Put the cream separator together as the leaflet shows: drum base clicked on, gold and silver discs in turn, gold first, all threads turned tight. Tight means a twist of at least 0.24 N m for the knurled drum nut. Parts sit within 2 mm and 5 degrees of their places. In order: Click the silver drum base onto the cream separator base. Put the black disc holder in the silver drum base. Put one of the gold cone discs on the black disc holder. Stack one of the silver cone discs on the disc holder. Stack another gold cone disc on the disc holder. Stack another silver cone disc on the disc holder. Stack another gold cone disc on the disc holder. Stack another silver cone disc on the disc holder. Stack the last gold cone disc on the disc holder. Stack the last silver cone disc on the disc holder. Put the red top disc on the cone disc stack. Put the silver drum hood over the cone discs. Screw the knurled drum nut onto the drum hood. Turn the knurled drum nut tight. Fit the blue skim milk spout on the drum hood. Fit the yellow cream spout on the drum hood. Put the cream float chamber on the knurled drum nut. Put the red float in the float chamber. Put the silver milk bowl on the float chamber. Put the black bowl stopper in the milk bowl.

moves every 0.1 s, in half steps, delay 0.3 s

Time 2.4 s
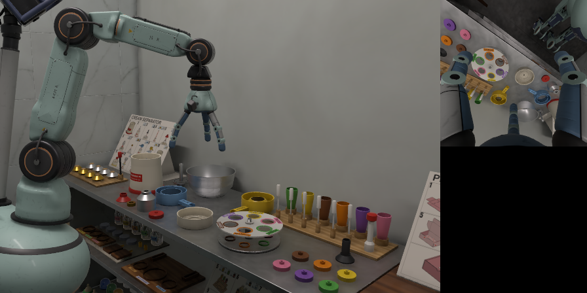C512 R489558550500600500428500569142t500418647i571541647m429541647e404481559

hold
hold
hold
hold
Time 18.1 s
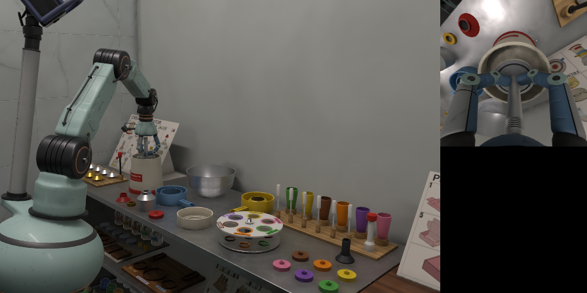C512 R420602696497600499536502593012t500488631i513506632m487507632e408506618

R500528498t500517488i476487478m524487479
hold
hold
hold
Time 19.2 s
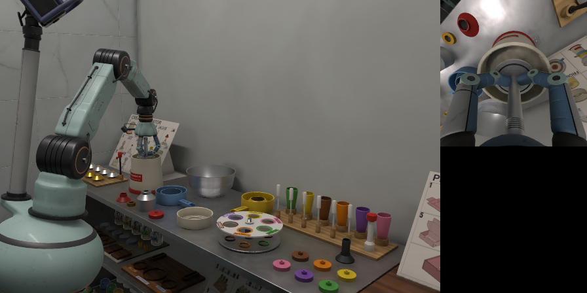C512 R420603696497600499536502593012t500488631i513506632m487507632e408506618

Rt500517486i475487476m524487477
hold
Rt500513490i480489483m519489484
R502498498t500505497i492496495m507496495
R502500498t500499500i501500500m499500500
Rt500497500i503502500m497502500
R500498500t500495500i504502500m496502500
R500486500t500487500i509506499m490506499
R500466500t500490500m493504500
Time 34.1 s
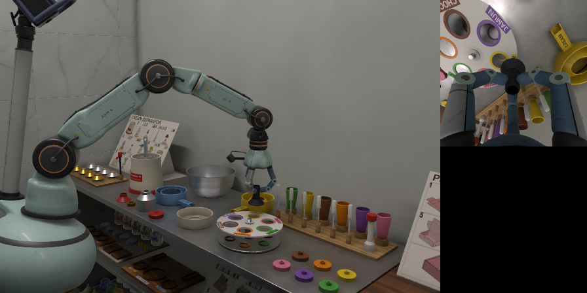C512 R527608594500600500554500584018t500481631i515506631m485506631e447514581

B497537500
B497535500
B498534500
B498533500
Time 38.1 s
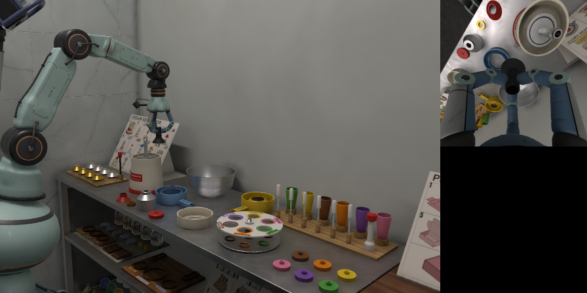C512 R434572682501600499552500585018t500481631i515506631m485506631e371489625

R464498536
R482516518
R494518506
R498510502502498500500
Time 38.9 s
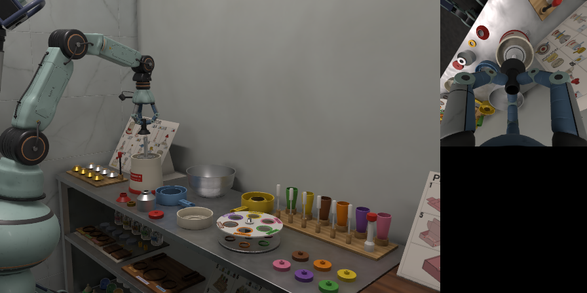C512 R419569696500600500552500586018t500481631i515506631m485506631e368489628

hold
R504512504
R508524506
R508540504
R504554502
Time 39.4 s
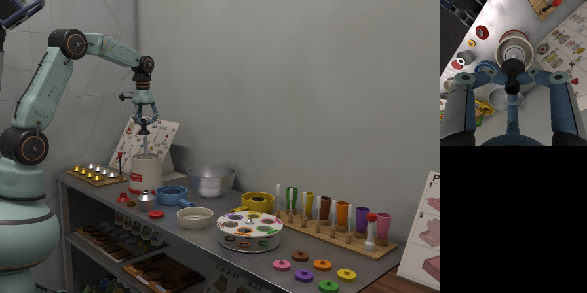C512 R419570696500600500552500586018t500481631i515506631m485506631e368489628

R500560500
R498560500
R500560500
R500556500
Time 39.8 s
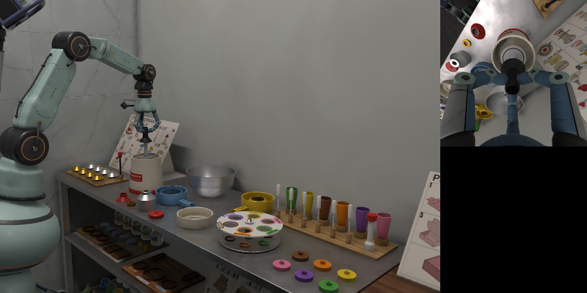C512 R420581697500600500552500586018t500481631i515506631m485506631e371491631

R500542498
R500524498
R498512500
hold
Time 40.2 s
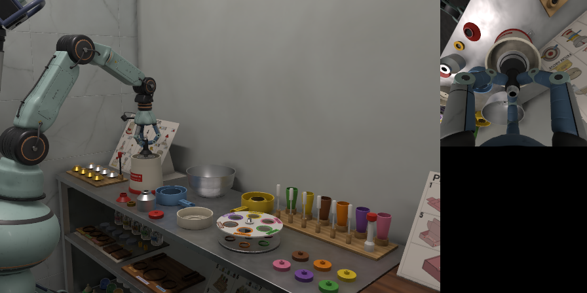C512 R420593697500600500552500586018t500481631i515506631m485506631e373494634

hold
Rt500505498i495496497m505496497
Rt500502499i498499499m502498499
Rt500499500i501500500m499500500
Rt500497500i503501500m497501500
Rt500495500i504502500m496502500
Rt500492501i507505500m493506500
Rt500496501i505505501
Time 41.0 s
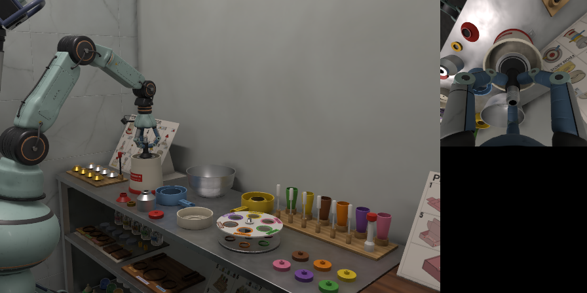C512 R420594697500600500552500586019t500481631i516506632m485506632e373494634

Rt500498501i503504501
Rm499502501
hold
R500498500i500501500
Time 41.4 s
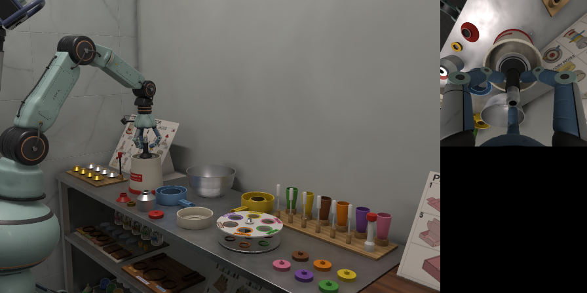C512 R420594697500600500552500586035t500474632i522511632m478512632e373494634

R500484500
R500466500
R500440500
R496420500t500498500i502501500m498501500
R476422508
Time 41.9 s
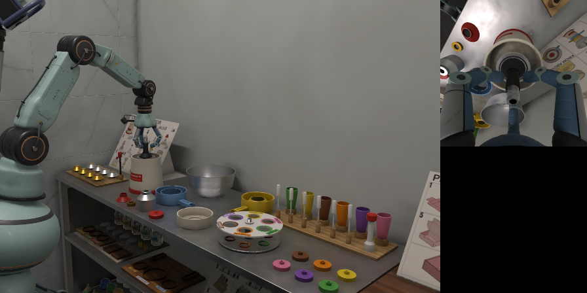C512 R420592697500600500552500586036t500474632i522513632m477513633e372493633

R452444518
R434490524
R426536526
R426562526
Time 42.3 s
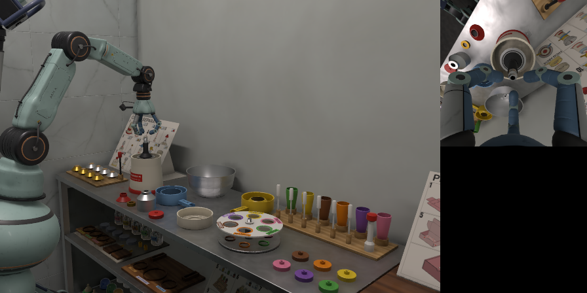C512 R417576698500600501552499586039t500472632i524513632m476514633e367489629

R428570526
R430570524500500502500
R432570524
R432570524
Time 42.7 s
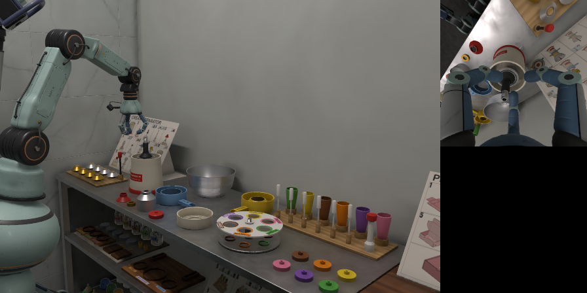C512 R402582703501600500552500586040t500472632i524514632m476514633e365489631

R432570524
R430570524
R430570524
R430570524
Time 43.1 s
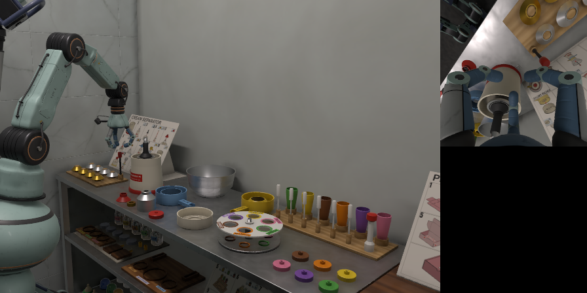C512 R385600709500600499552500586040t500472632i524514632m476514633e362493640

R432570522
R440562520
R450550518
R466534512
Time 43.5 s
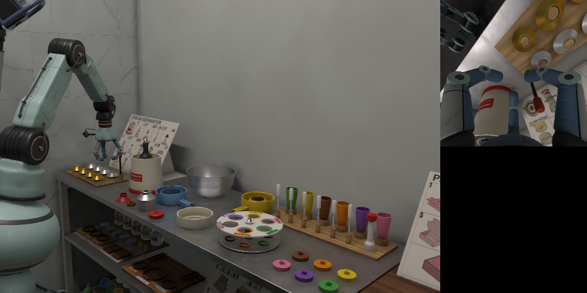C512 R372614714500600499552500586040t500472632i524514632m476514633e360497647

R480520506
R490510502
hold
hold
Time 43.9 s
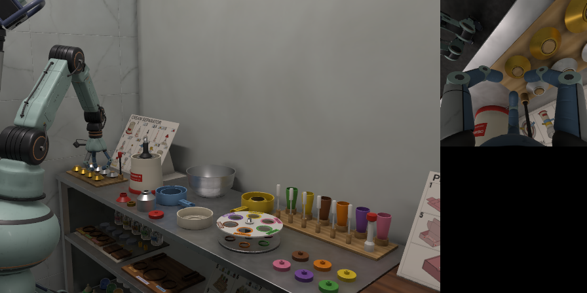C512 R360626718500600499552500586040t500472632i524514632m476514633e356503655

R500500502
hold
hold
hold
R504514504
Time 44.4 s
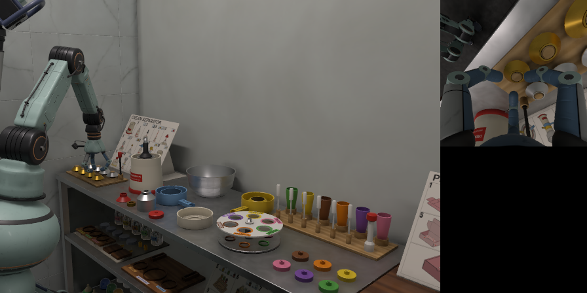C512 R359626718500600500552500586040t500472632i524514632m476514633e356503656

R508526510
R508528510
R504522504
R500514500
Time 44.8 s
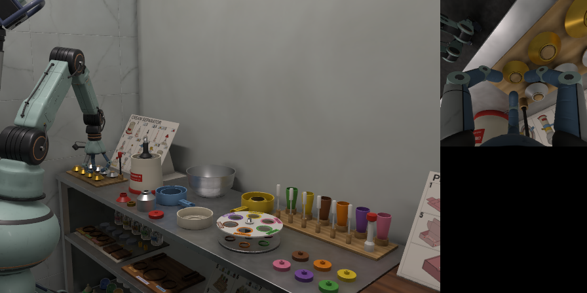C512 R360629719500600500552500586040t500472632i524514632m476514633e357505658

hold
hold
Rt500507500i495497500m505497500
Rt500513500i490494500m511494500
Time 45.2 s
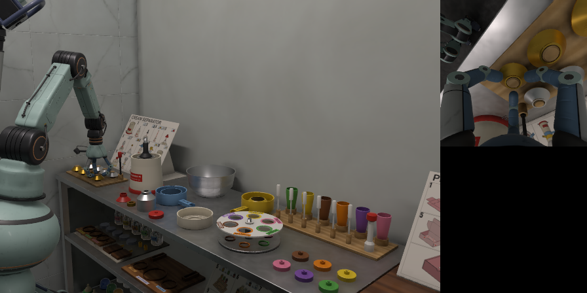C512 R360633720500600500552500586040t500472632i524514632m476514633e357507659

Ri490494500m511494500
Rt500501500i498499500m502499499
Rt500500497i496498496m504497495
hold
Rt500499499
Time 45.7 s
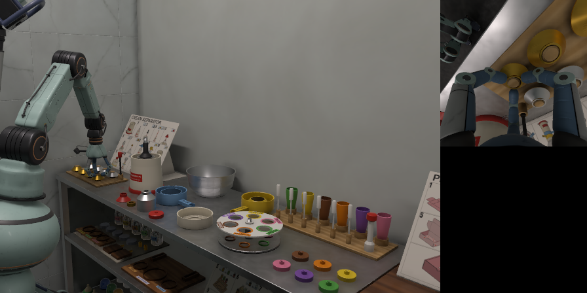C512 R360632720500600500552500586027t500480634i519511634m481511635e357507659

Ri499499499m501500500
Ri499499499m502499499
Rt500502500i497498500m503498500
hold
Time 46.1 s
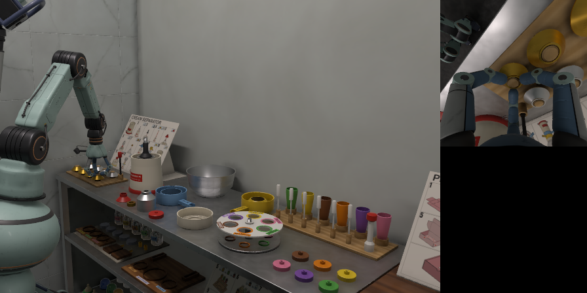C512 R360632720500600500552500586024t500479631i517510631m483510630e357507659

Ri497498499
hold
R500500500i496498498
Rm503499499
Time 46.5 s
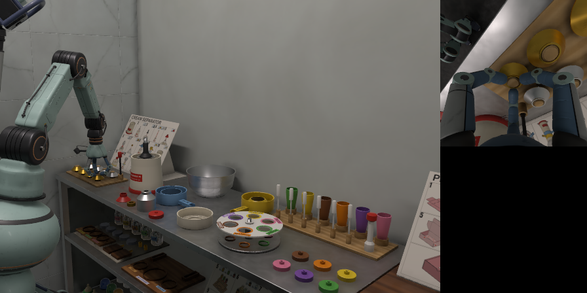C512 R360632720500600500552500586024t500480631i517510631m483509631e357507659

R500498500m504498498
R500496500t500502499i495498498m505498497
R500492500i495498497
R500482500t500503498i494498496m506497496
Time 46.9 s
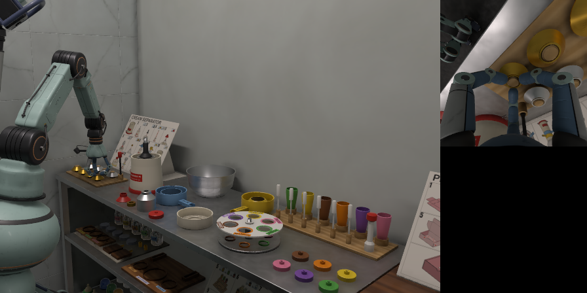C512 R360632720500600500552500586023t500480631i517509631m483509631e357507659

R502466500i493497496m507497496
R508440496500498500500t500504498
R518420492i492497496m508496495
R530410488500498500500t500505497i491496494m509496494
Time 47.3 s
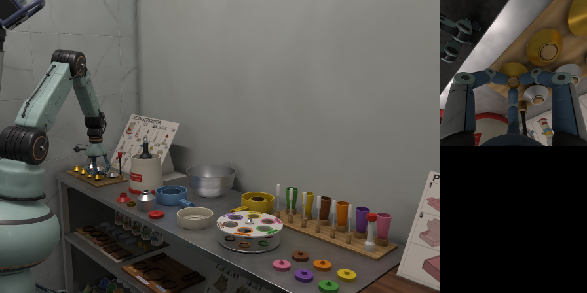C512 R360629720500600500552500586023t500480632i517509631m483509631e357505657

R542414484500496500500i490496494m510495494
R554420480t500506497
R562426476498498500500
R570432472498498500500
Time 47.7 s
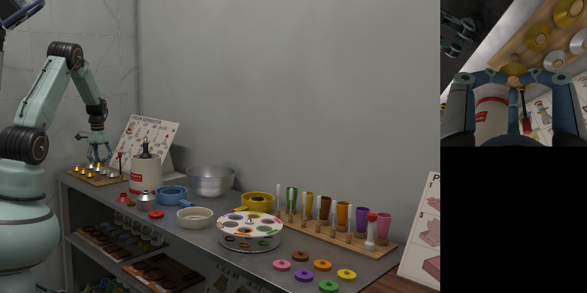C512 R366611718500600501550499587022t500480632i517509631m483509631e358496646

R574438472498498500500
R578444470498498500500
R580450468
R584452468500498498500
